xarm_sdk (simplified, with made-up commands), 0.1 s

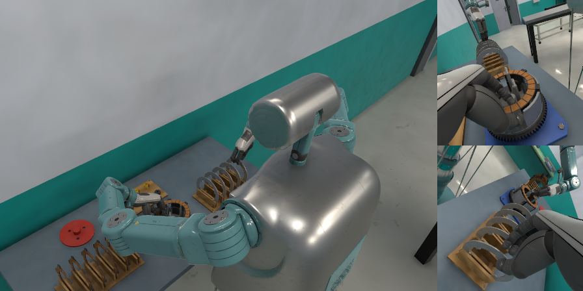R 435 -336 137, 13 0 -99, -6 100 -1, 18, tips 15 30 124, 21 63 126, 4 63 125. L 434 89 91, -44 -11 -89, -2 99 -11, 8, tips 15 -30 124, 15 -63 125, 7 -45 63. Base. Camera -261 653 1142, 50 -61 -62, -72 -69 9
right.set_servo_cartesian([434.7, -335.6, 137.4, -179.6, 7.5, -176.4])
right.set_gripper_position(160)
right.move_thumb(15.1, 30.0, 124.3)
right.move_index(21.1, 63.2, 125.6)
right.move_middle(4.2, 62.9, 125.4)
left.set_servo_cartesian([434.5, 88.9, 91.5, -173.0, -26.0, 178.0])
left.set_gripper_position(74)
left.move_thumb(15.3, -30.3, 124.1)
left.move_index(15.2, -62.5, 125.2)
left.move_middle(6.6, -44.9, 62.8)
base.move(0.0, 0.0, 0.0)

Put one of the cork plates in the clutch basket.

right.set_servo_cartesian([436.5, -334.5, 126.9, -179.8, 8.1, -176.3])
right.set_gripper_position(163)
right.move_thumb(15.2, 29.9, 124.4)
right.move_index(21.1, 63.2, 125.5)
right.move_middle(4.2, 62.5, 125.0)
left.set_servo_cartesian([434.8, 88.7, 84.6, -173.0, -25.9, 178.0])
left.set_gripper_position(0)
left.move_thumb(16.5, -44.8, 120.0)
left.move_index(17.4, -48.2, 120.6)
left.move_middle(6.5, -44.5, 63.1)
